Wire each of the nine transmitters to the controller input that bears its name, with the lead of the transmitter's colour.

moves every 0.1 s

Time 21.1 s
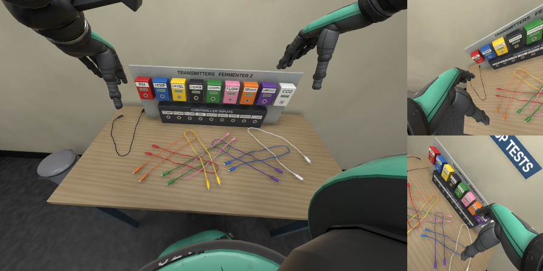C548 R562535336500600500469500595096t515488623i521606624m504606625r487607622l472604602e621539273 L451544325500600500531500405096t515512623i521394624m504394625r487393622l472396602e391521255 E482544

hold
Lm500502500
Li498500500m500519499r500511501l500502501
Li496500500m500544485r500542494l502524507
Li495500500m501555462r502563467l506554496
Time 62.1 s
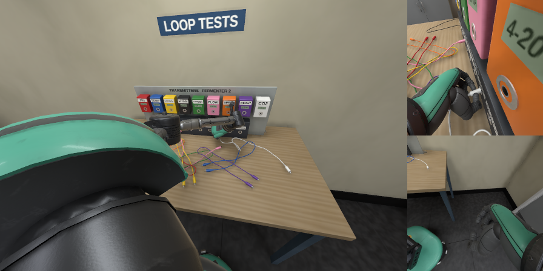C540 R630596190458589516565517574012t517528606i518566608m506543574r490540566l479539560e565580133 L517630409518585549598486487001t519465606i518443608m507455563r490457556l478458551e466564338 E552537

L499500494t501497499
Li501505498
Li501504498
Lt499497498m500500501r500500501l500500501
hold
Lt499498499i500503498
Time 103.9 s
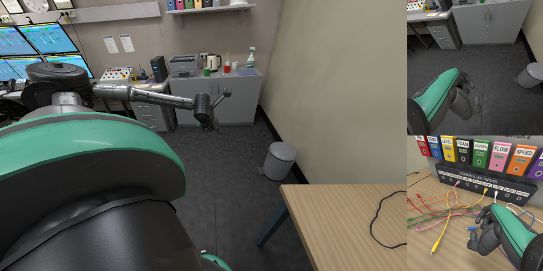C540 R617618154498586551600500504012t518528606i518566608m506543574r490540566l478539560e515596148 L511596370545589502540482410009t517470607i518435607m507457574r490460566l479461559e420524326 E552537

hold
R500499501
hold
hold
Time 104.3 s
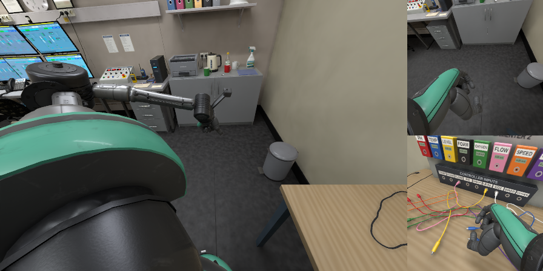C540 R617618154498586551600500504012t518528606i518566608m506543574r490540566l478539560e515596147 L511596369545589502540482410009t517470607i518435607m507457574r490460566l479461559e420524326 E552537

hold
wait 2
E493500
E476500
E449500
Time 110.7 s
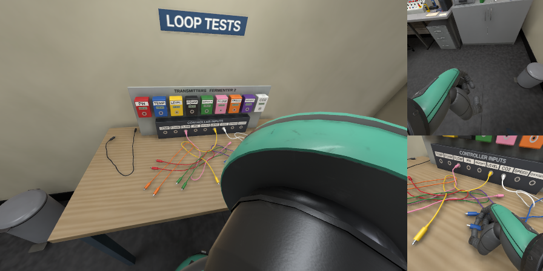C540 R547642357452586485471501596000t518536605i519557607m506543570r490540562l479539556e571599259 L360596205488589543579482559009t517470607i518435607m507457574r490460566l479461559e423524126 E448537

Ri503484491m500500497r500500497l500501498
Rt502516491m500500497l500500498
Rm500500497r500501497l500500498
hold
R500500500m500501497r500501498l500501498
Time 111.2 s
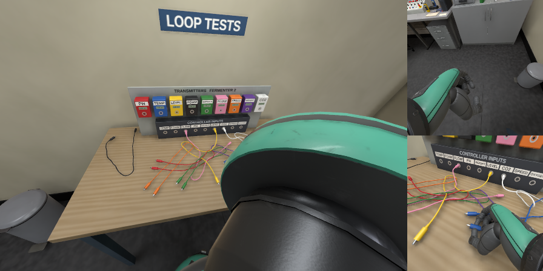C540 R547642357451586484471501596000t518536606i519557607m506543565r490541558l479540553e571599259 L360596205488589543579482559009t517470607i518435607m507457574r490460566l479461559e423524126 E448537

R499491501
R497480504499501500500
R494474508495504498500t501513493i503487493m500501499r499501499l500501499
R491474511490508497500t500508496i502491496m500501499
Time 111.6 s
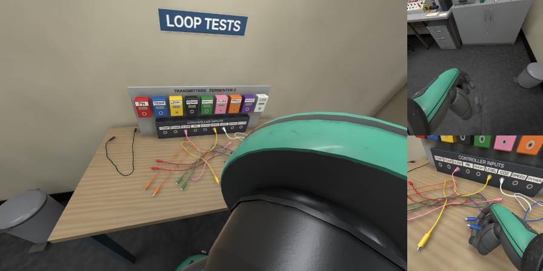C540 R546635358452586483473504596000t518536606i518557607m506545563r490541557l478541552e573598261 L360596205488589543579482559009t517470607i518435607m507457574r490460566l479461559e423524126 E448537

R489478513487510497500t500507496i501492496l500501499
R488483514486511497500t501509495i502490495r500502499
R487486514486512497500i502491495
R487488513486513497500t501508496i502492496
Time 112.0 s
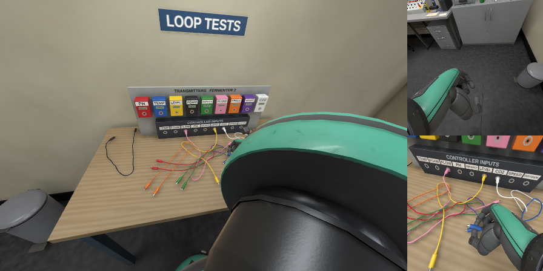C540 R541627364452584474489524597001t518535606i519557608m506545562r490543556l478542551e576597270 L360596205488589543579482559009t517470607i518435607m507457574r490460566l479461559e423524126 E448537

R486490512486513498500
R485491511486513499500
R484492511487513500500
R483493511487513501500
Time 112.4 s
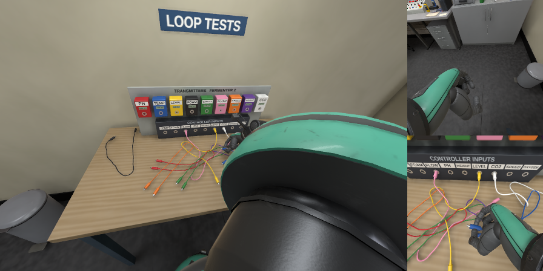C540 R534623368448579467507542590001t518535606i520557608m506545562r490543556l478542551e575597282 L360596205488589543579482559009t517470607i518435607m507457574r490460566l479461559e423524126 E448537

R483494511488514502500
R482495510489515502500
R479495509489515502500
R478496509490516502500
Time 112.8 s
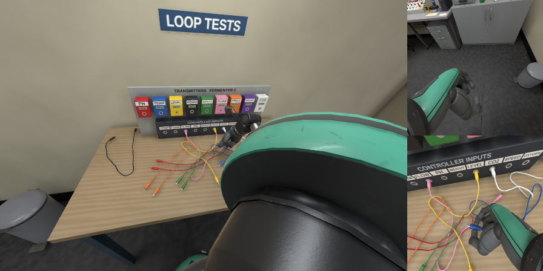C540 R526621372439572466524557578001t518535606i520557608m506545562r490543556l478542551e570597290 L360596205488589543579482559009t517470607i518435607m507457574r490460566l479461559e423524126 E448537

R476496509492516502500
R475497508493517502500
R473497506495518502500
R472498505496518501500
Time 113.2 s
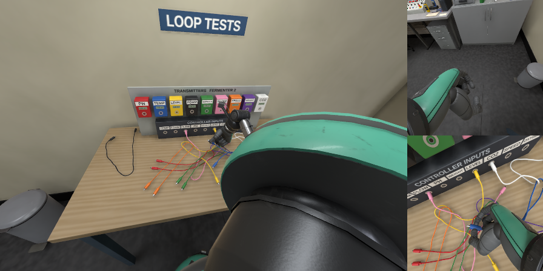C540 R515620376430567476540566564001t518535606i520557608m506545562r490543556l478542551e563599295 L360596205488589543579482559009t517470607i518435607m507457574r490460566l479461559e423524126 E448537

R470499504498518500500
R468499504499519500500
R467499503501519498500
R466500502502519497500
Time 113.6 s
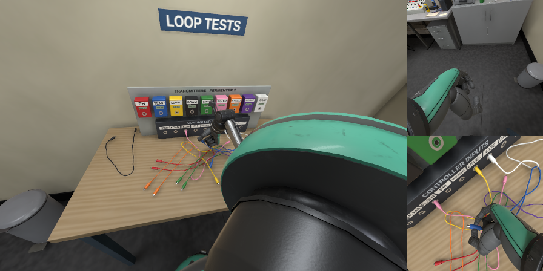C540 R502619378427568494556566550001t518535606i520557608m506545562r490543556l478542551e554602296 L360596205488589543579482559009t517470607i518435607m507457574r490460566l479461559e423524126 E448537

R465501501502518496500
R465502500502518495500
R464503499502517493500
R463504498502517492500
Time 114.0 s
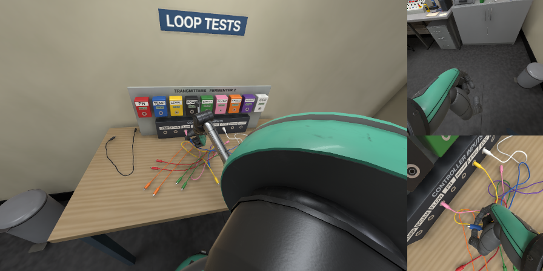C540 R489620379432572512571560537001t518535606i520557608m506545562r490543556l478542551e544604298 L360596205488589543579482559009t517470607i518435607m507457574r490460566l479461559e423524126 E448537

R462504499502517492500
R461505498502516491500
R459506498501516490500
R458507498500515491500
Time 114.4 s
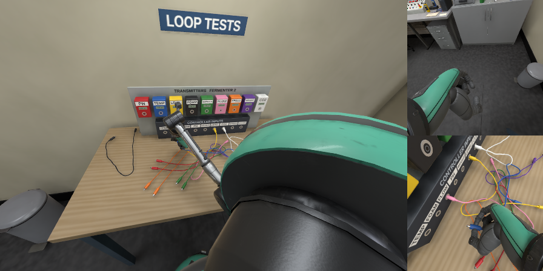C540 R473623379447580529585549520001t518535606i520557608m506545562r490543556l478542551e528602302 L360596205488589543579482559009t517470607i518435607m507457574r490460566l479461559e423524126 E448537

R460508500500510494500
R465509501501505497500
R474509504500502499500
R483508506t501510495i501490494
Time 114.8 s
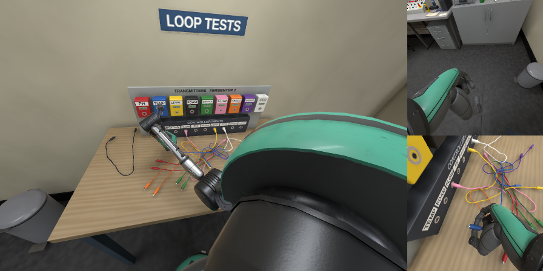C540 R458626379458583536590541509001t518535606i520557608m506545562r490543556l478542551e514597304 L361596205488589543579482559009t517470607i518435607m507457574r490460566l479461559e423524126 E448537

R492504505t500508496i500491495
hold
R500500500
Ri502492496
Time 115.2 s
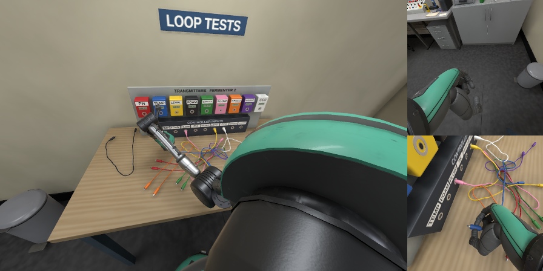C540 R455628381458584535590542509001t517535606i518557608m506545562r490543556l478542551e512596305 L360596205488589543579482559009t517470607i518435607m507457574r490460566l479461559e423524126 E448537

hold
hold
R499501511
R497503521501500500500
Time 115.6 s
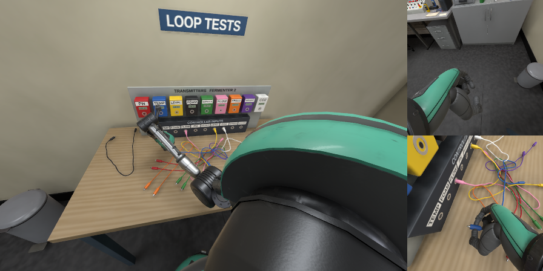C540 R455628381458584535590542509001t517535606i519557608m506545562r490543556l478542551e511595306 L360596205488589543579482559009t517470607i518435607m507457574r490460566l479461559e423524126 E448537

R496505529
R496506531t501510495i501490494
R497504527500501500500t502512494i502488493m500500501
R498502518t502513493i502487492
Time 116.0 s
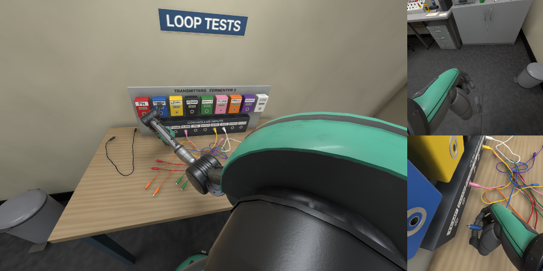C540 R453631393458583536591541509001t517535606i519557608m506545562r490543556l478542551e507589312 L360596205488589543579482559009t517470607i518435607m507457574r490460566l479461559e423524126 E448537

R499500509t502515492i502485491
Rt502514493i501486492
Rt502509495i502491495m500500499
Rt502508496i501492496
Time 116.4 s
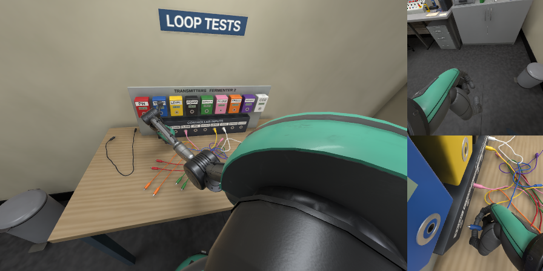C540 R453631397458583536591542509001t517535606i520557608m506545563r490543556l478542551e506587314 L360596205488589543579482559009t517470607i518435607m507457574r490460566l479461559e423524126 E448537

hold
hold
R499501501501503499500
R498501503501507499500
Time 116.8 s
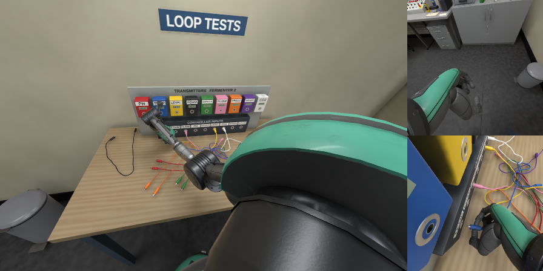C540 R453631397459583537591541508001t517535606i519557608m506545562r490543556l478542551e505587314 L360596205488589543579482559009t517470607i518435607m507457574r490460566l479461559e423524126 E448537

R498501504501508500500
R498501504501508500500
hold
R500499500500502500500
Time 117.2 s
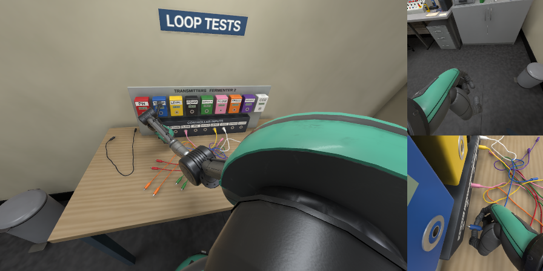C540 R452632398464583542591540499001t517535606i519557608m506545562r490543556l478542551e502583315 L360596205488589543579482559009t517470607i518435607m507457574r490460566l479461559e423524126 E448537

hold
R500500500
hold
hold
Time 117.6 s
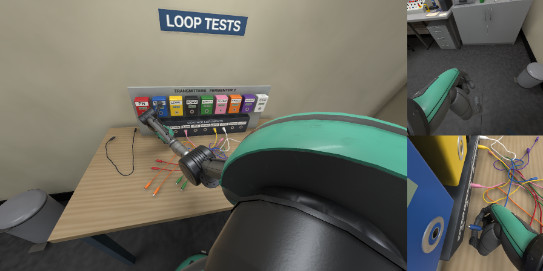C540 R452632398464583542591541499001t517535606i519557608m506545562r490543556l478542551e502583315 L360596205488589543579482559009t517470607i518435607m507457574r490460566l479461559e423524126 E448537

R499500502500500499500
R499500504500501498500
R499499506
R499499506
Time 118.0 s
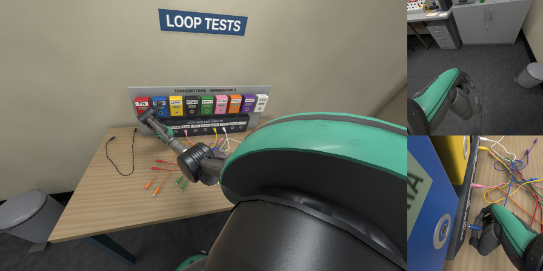C540 R452632400465584542592539498001t517535606i519557608m506545562r490543556l478542551e500581316 L360596205488589543579482559009t517470607i518435607m507457574r490460566l479461559e423524126 E448537

R499500506
R499500505
R499499505t501509496i501491495m500500501
Rt502511495i502489494
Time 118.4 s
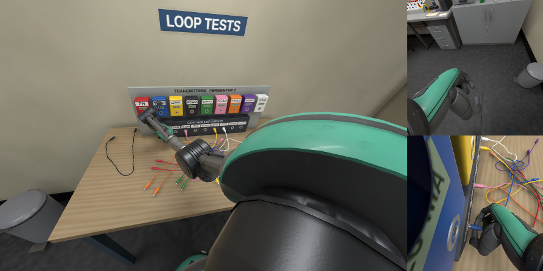C540 R451632401466584542592539498001t517535606i519557608m506545562r490543556l478542551e499579318 L360596205488589543579482559009t517470607i518435607m507457574r490460566l479461559e423524126 E448537

Rt502513494i502487493
Rt503514493i502486491
Rt504515492i500485490
R500498501501500500500t504516491i501483489
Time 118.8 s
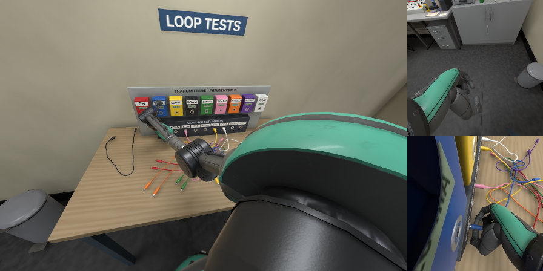C540 R451632402465584542592539498000t515536605i519557608m506545563r490543556l478542551e499578318 L360596205488589543579482559009t517470607i518435607m507457574r490460566l479461559e423524126 E448537

R501498501504502500500
R501497502507503500500
R500496504507503500500t504515492i503485491
R500495505505502500500t505517490i504483489
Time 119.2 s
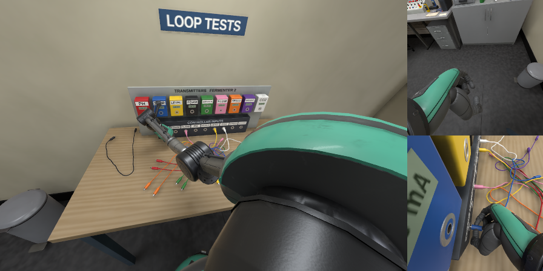C540 R451632402467581549592539498000t514536606i519557608m506545563r490543556l478542551e500580316 L360596205488589543579482559009t517470607i518435607m507457574r490460566l479461559e423524126 E448537

R499495506
R498496507
R498496507
R498496506
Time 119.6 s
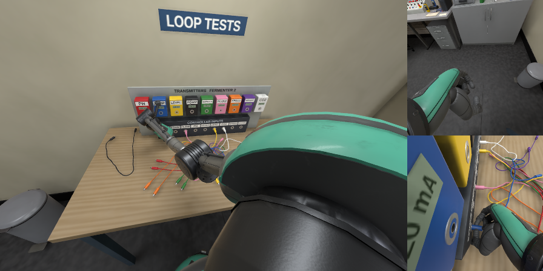C540 R451631404468580551592539498000t514537605i518557608m506545563r490544556l478542551e499579317 L360596205488589543579482559009t517470607i518435607m507457574r490460566l479461559e423524127 E448537

R498496506
hold
hold
R501495504
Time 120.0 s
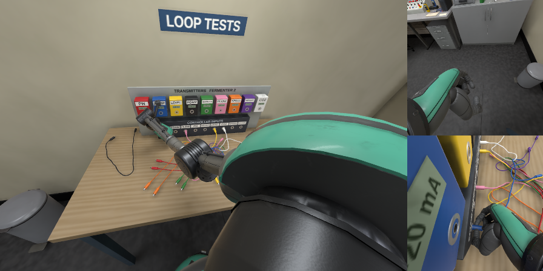C540 R451631404468580551592539498000t513537605i518557608m506545563r490544556l478542551e498579318 L360596205488589543579482559009t517470607i518435607m507457574r490460566l479461559e423524127 E448537

R503494503
R503493503
R502493504
R501493505
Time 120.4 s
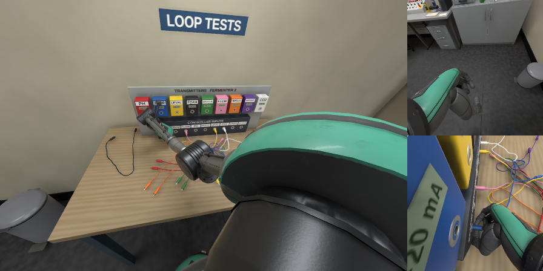C540 R452631404467580550592539498000t513537606i518557608m506545563r490544555l478542551e500580317 L361596205488589543579482559009t517470607i518435607m507457574r490460566l479461559e423524126 E448537

R500494506
R500494507
hold
R500495507
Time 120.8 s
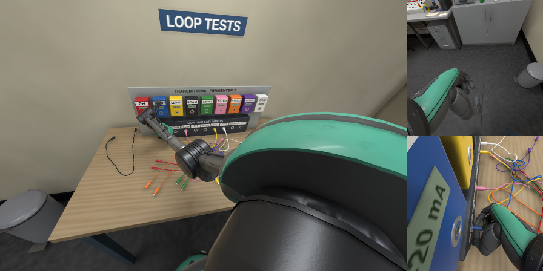C540 R451631404468580550592539498000t512537606i518557608m506545563r490544556l478542551e499579318 L360596205488589543579482559009t517470607i518435607m507457574r490460566l479461559e423524127 E448537

R500495507
hold
hold
R500497502t507513492i503485491
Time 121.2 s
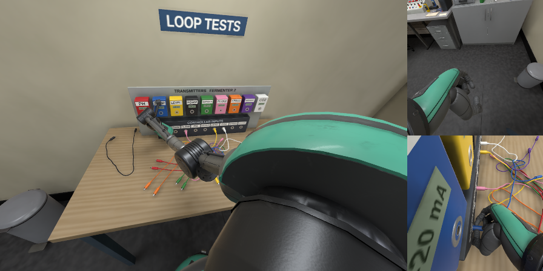C540 R451630405468580551592539498000t512537606i518557608m506545563r490544556l478542551e499578318 L360596205488589543579482559009t517470607i518435607m507457574r490460566l479461559e423524127 E448537

R500499498t507510494i503488493
R500500497t506509496i502490495
R501499496t505507496i499491495
R501498495t504506497i497493496
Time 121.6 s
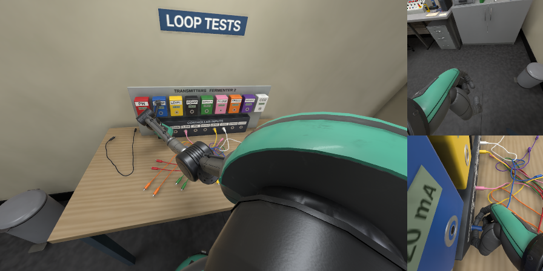C540 R452631403467579551592539498001t515535607i519557609m506545563r490544555l478542551e500580316 L360596205488589543579482559009t517470607i518435607m507457574r490460566l479461559e423524126 E448537

R501499494t504505497
Ri501494497
hold
R500500497t501505498r500499501l501499501
Ri501495497m500499501
